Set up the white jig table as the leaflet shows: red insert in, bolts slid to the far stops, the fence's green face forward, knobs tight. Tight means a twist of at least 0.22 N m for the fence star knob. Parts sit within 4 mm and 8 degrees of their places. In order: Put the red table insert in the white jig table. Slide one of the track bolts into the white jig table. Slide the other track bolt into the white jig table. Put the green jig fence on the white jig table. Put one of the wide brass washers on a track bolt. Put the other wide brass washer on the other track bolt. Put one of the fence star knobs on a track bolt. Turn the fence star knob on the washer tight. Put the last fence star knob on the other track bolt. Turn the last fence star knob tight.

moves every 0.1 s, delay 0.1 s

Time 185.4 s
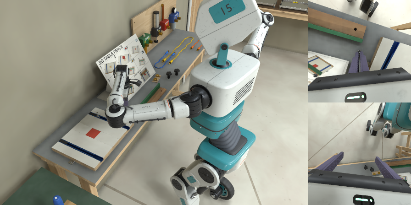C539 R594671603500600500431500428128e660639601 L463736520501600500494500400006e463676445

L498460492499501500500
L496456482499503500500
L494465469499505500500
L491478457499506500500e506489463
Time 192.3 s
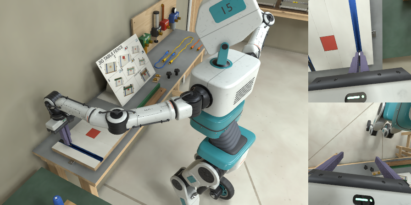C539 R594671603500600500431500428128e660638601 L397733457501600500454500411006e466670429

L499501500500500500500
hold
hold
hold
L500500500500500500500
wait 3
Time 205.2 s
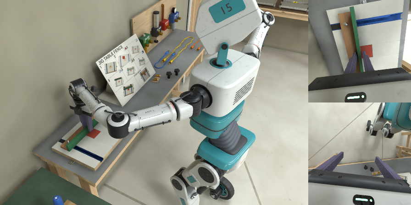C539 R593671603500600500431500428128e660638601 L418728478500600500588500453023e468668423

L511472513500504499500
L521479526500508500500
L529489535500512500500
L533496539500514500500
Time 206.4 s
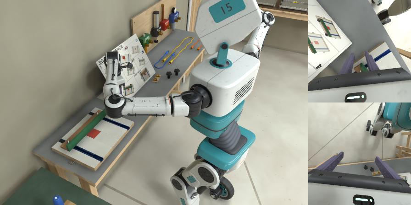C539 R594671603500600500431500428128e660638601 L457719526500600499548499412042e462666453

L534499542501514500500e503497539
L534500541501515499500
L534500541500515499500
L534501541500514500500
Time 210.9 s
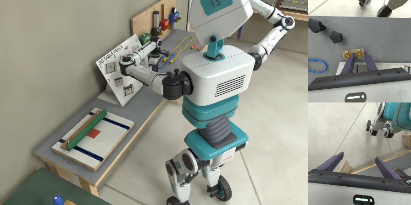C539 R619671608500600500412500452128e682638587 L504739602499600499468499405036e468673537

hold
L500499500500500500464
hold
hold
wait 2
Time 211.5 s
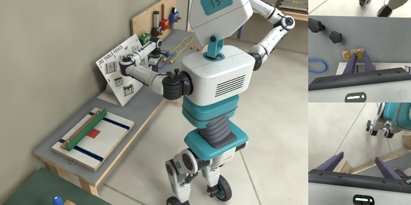C539 R619671608500600500412500452128e682638587 L504738602499600499468499405025e468673537

hold
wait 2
L500487500
L499472498e498484499
L494462492e491479493
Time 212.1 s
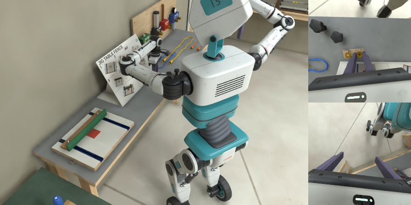C539 R619671608500600500412500452128e682638587 L504732602499600500468500405025e468670537

L487460483500500499500e486480485
L478471472500501499500
L471485463500502500500
L468494459499502500500
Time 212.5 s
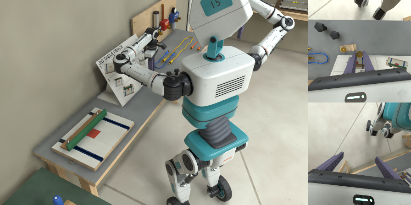C539 R619671608500600500412500452128e682638587 L495720590500600501467501406025e458665525

L468499457499502499500
L469501457499502500500
L469501457499502500500
L470500456498502500500e485499452
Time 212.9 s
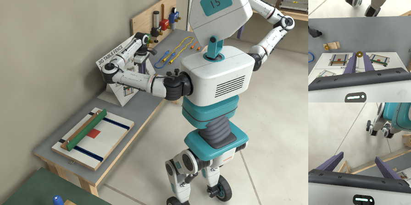C539 R619671608500600500412500452128e682638587 L481719571500600501464501407025e448666504

L470500455499502500500
L471500455499502500500
L472501455499502500500
L471500456499502500500
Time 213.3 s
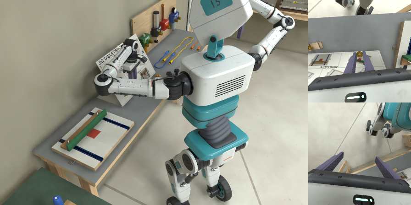C539 R619671608500600500412500452128e682638587 L469719551500600501461501408025e445667480

L470500457499502500500
L468501459499502500500
L465500461499502500500
L463500463499502501500
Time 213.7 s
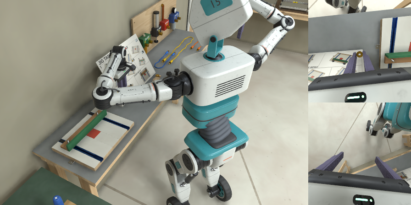C539 R619671608500600500412500452128e682638587 L455719532501600501458501409025e449667458

L461500464499502501500
L459500466500502501500
L458500469500502500500
L458500470
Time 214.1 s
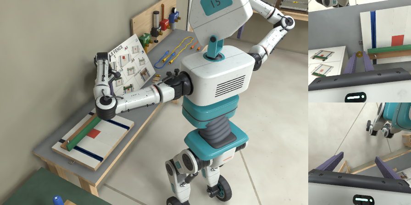C539 R619671608500600500412500452128e682638587 L437719517501600501455501411025e454667445

L460501471499502501500
L471508479
L484514490
L494511496
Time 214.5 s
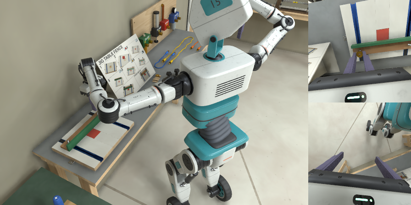C539 R619671608500600500412500452128e682638587 L424723507501600500453500412025e457666441

hold
hold
hold
L501504503
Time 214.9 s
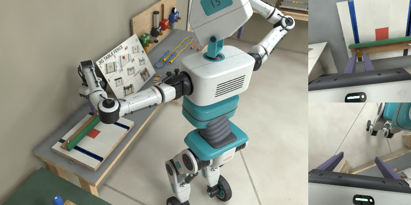C539 R619671608500600500412500452128e682638587 L424723507500600500453500412025e457666441

L503508504
L502508503
L501507501501500500500
hold
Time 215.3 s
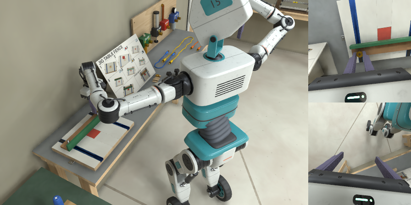C539 R619671608500600500412500452128e682638587 L424727508500600500453500412025e457666441

L500501500
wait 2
L500501500
L500503500499501500500
L500504500
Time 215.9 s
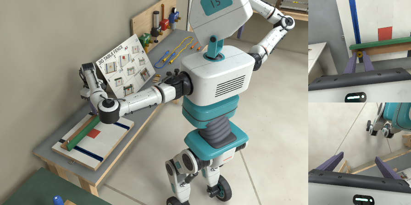C539 R619671608500600500412500452128e682638587 L424727508500600500453500412025e457666441

L500505500
L500505499
L500505499
L500505500
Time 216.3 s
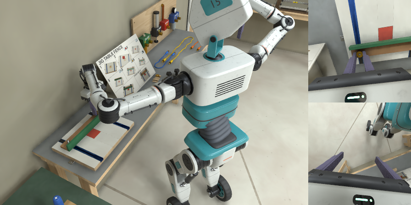C539 R619671608500600500412500452128e682638587 L424730508500600500452500412025e457666441

L500504500
L500504500
L500504500
L500504501
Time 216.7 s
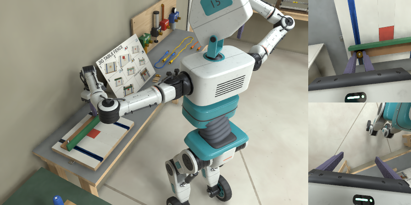C539 R619671608500600500412500452128e682638587 L424732508500600500452500412025e457666441

hold
hold
hold
L500501500500500500512
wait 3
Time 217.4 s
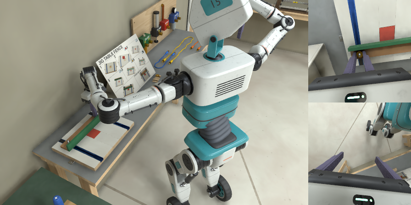C539 R619671608500600500412500452128e682638587 L424732508500600500452500412025e457666440

hold
hold
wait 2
L500486500
L502473501500500500505
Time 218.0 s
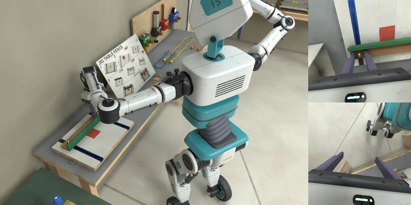C539 R619671608500600500412500452128e682638587 L424732508500600500452500412037e457666441

L513470509500499500500
L526475518
L536485524500499500500
L542495528500498500500
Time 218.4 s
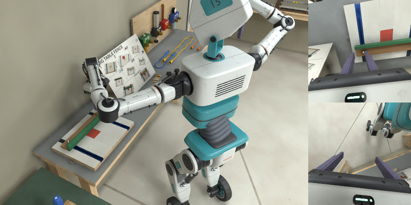C539 R619671608500600500412500452128e682638587 L432720514500600500453500412042e455667444

L542500531500498499500
L541501534500498499500
Re500499500 L539501538500498499500e486499537
L536500540500498499500e487497543
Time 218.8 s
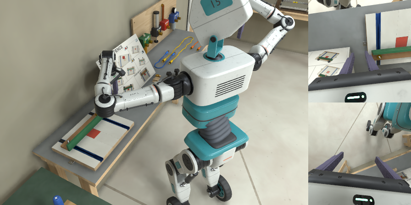C539 R619671608500600500412500452128e682638587 L451719528500600500456500410042e449667457

L532499543e489498547
L529501545500498499500e492499551
L527501546
L527500546501498500500
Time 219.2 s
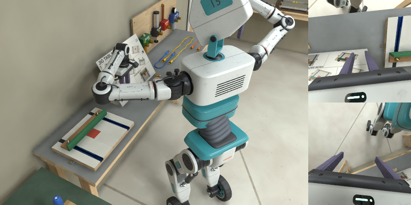C539 R619671608500600500412500452128e682638587 L464719548500600499459499409042e445666480

L528500546501498500500
L528500546501498500500
L528500545501498500500
L529500544501498500500e515495546
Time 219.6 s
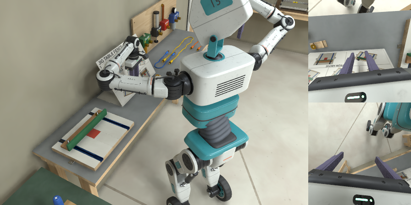C539 R619671608500600500412500452128e682638587 L477719569500600499462499408042e448666504

L530500544501498500500
L531499545501498500500
L531500544501498500500
L531500543501498500500
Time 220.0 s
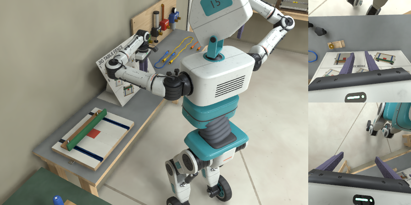C539 R619671608500600500412500452128e682638587 L490719589500600499465499406042e459665526

L531500543501498500500
L531502543
L528509540502499500500
L523517533502498500500e530503524
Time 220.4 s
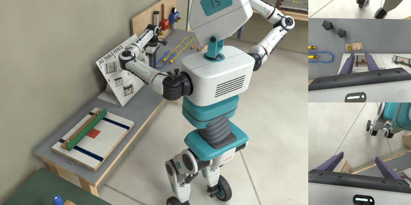C539 R619671608500600500412500452128e682638587 L504720608500600499467499405042e475665543

L513524519
L503525507
L499516501
L499505500
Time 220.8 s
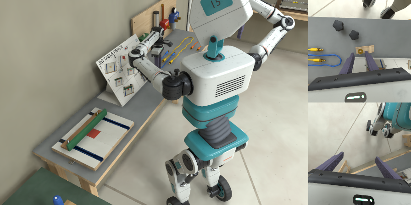C539 R619671608500600500412500452128e682638587 L509730615500600500469500405042e479668546

hold
hold
L499510498500500500494
L498519497
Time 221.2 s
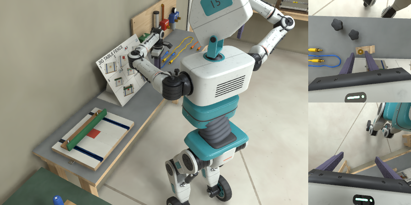C539 R619671608500600500412500452128e682638587 L509730615500600500469500405042e479669546

L498520498
L499515499
L500508499
hold
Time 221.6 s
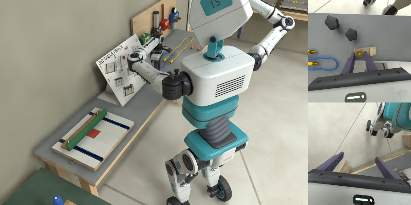C539 R619671608500600500412500452128e682638587 L508738614500600500469500405036e478673545

hold
L500500500500501500464
hold
hold
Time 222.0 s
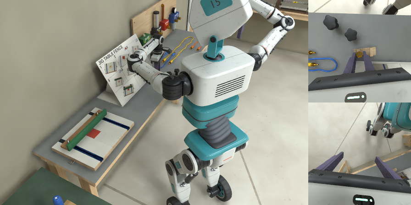C539 R619671608500600500412500452128e682638587 L508739614500600500468500405025e478673545

hold
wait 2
L500486500
L499472499
L495462492e493480495
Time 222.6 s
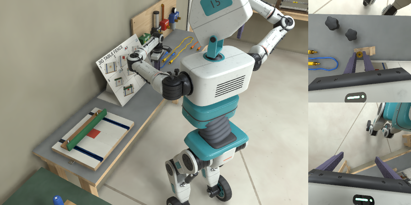C539 R619671608500600500412500452128e682638587 L508732613500600500468500405025e477670545

L489460482e484478488
L481470470
L475484461499501500500
L473494457499502500500
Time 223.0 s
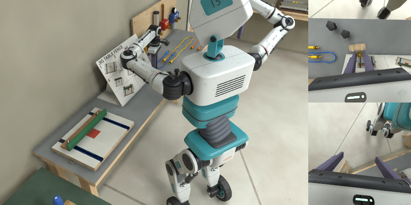C539 R619671608500600500412500452128e682638587 L500719601500600501467501406025e466664535

L472499455
L472501454499501500500
L472501455e474501456
L472501455498501500500e478500456
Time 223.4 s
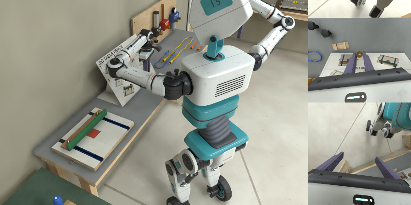C539 R619671608500600500412500452128e682638587 L488719581499600502466501406025e453665516

L472501455498502500500e481500453
L471501455
L471501455499501500500
L472500455499501500500
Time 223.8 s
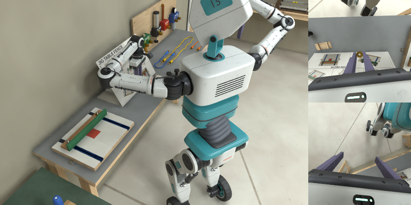C539 R619671608500600500412500452128e682638587 L476719561499600501464501407025e446666493

L472500455499501500500
L471500456499502500500
L470501457
L470500457499501500500
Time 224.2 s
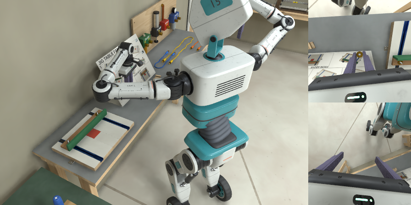C539 R619671608500600500412500452128e682638587 L463719541500600501462501408025e446667469

L469500458499501500500
L468500459499501500500
L467500459499501500500
L467500459500501500500
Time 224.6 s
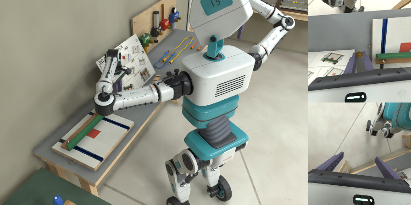C539 R619671608500600500412500452128e682638587 L449719522500600500460500408025e452667449

L467500460500501501500
L467500460499501501500
L466500460499502501500e516501476
L466500460e515503478
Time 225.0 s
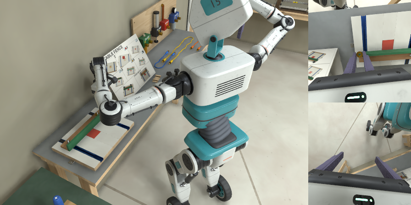C539 R619671608500600500412500452128e682638587 L434719504500600500458500409025e461666435

L467500459500501500500e514502482
L467500459e512500486
L467500460499501501500e509500490
L467500460499502501500
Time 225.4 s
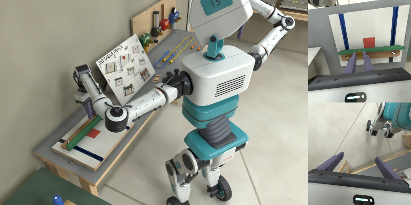C539 R619671608500600500412500452128e682638587 L420719486501600501456501410025e466667428

L467500460
L466500459499501501500
L466500460499501501500
L468504462499501501500
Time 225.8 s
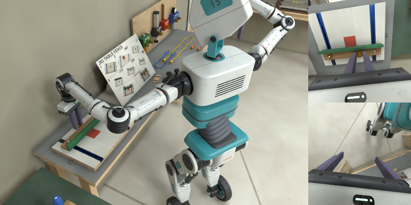C539 R619671608500600500412500452128e682638587 L405719467501600501455501411025e467666428

L471509466500501501500
L482517479
L493522494e500505499
L499515501
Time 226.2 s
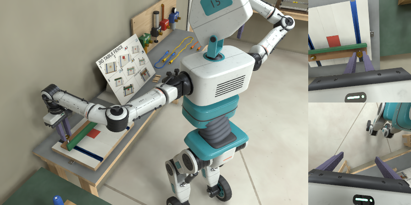C539 R619671608500600500412500452128e682638587 L397726457500600501454501411025e466667428

hold
hold
L500500500
hold
L500502500499501500500
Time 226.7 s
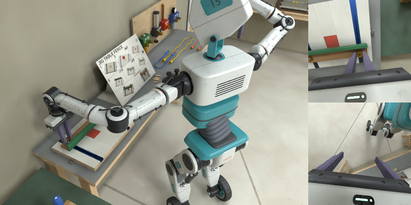C539 R619671608500600500412500452128e682638587 L397727457500600501454500411025e466667428

L500504500
L500504500500501500500
L500504500
L500505500
